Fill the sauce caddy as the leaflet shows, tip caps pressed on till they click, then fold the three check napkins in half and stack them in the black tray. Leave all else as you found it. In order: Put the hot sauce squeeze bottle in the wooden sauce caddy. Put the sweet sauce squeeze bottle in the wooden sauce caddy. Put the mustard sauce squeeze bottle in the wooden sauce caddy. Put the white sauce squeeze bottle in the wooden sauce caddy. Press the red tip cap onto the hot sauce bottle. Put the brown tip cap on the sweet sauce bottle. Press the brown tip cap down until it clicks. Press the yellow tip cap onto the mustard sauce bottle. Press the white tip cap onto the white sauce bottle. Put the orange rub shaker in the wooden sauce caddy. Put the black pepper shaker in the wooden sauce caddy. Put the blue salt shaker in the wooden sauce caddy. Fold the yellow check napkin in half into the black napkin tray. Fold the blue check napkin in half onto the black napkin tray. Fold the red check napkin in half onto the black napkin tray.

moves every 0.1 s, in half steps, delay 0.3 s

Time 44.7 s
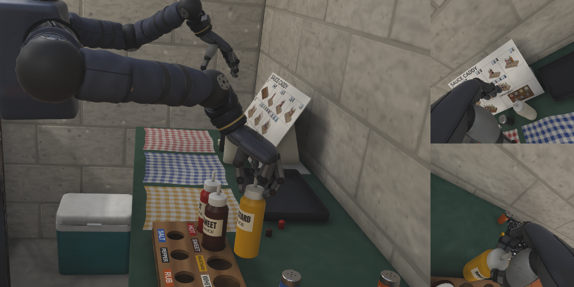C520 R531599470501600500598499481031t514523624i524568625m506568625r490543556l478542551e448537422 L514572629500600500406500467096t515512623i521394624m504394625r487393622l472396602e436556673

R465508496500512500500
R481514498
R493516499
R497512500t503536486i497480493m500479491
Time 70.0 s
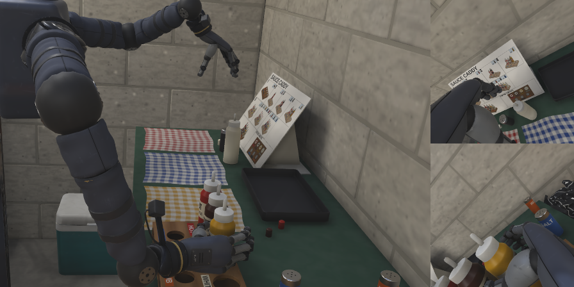C520 R520623469531512594595494470072t516503624i521590625m504590625r487591622l473589609e453549423 L514572629500600500406500467096t515512623i521394624m504394625r487393622l472396602e436556673

R487490472 L470502522500496500500
R484486465t500497500i500504500m500503500r500504500l499506498 L462502529500494500500
R484474462e475482490 L454502535500492500500
R488462467 L448504540500490500500
R492440478m500501500 L445504543500490500500
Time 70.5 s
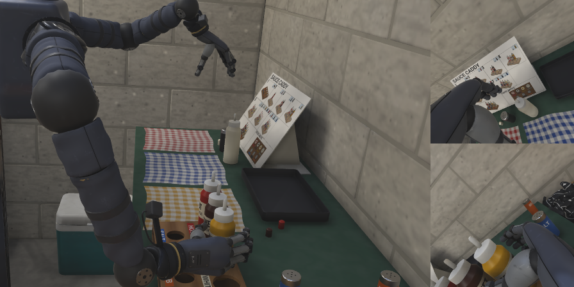C520 R518622466530512594595494470074t515502624i521591625m504591625r488592621l473590609e451548423 L510573632500600500406500465096t515512623i521394624m504394625r487393622l472396602e433556675

R497420490e437452489 L443506547499490502500
R500406497 L443502547500490500500
R499402502 L441504545500490500500
R502402504 L443504547500490500500
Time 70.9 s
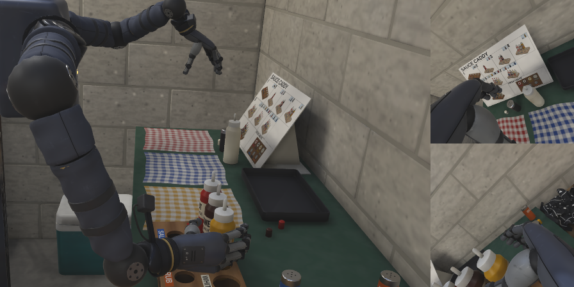C520 R516614459531512594595494470080t515499624i521594625m504594625r488595621l472595607e443543420 L500574640500600500409500459096t515512623i521394624m504394625r487393622l472396602e422556681

R502408507t500498500i500502500m500502500r500502500l500502499 L441504545500488503500
R504422521 L443504544499488502500
R506440538501498498500m500502500 L444504545500490500500
R510462559501496498500 L444504545500490500500
